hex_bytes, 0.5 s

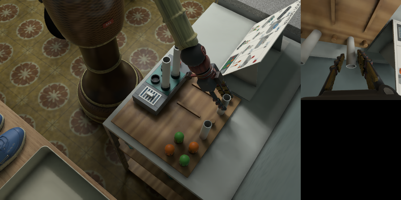R 265 954 501, 52 83 -21, 37 0 93, 47. Camera 1067, -3 88 47, 100 3 0

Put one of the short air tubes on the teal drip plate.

7FD7FC80E800800800CAF
